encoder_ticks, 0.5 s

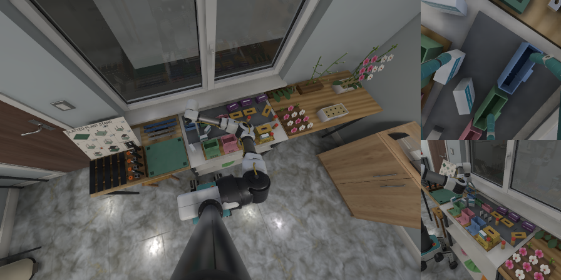R joints 59 20 -71 93 61 -98 62, 575 -19 868, -1 0 -100, 100 7 -1, 154, tips 0 -84 199, 72 41 200, -72 42 200. Torso joints 430. Base. Camera 38 -18 1929, 35 -8 -93, -22 -97 0
2716,2270,1236,3102,2738,936,2755,154,0,-84,199,72,41,200,-72,42,200,430,0,0,2048

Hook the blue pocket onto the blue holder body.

2713,2205,1214,3009,2709,975,2740,155,0,-84,199,72,41,200,-72,42,199,430,0,0,2048
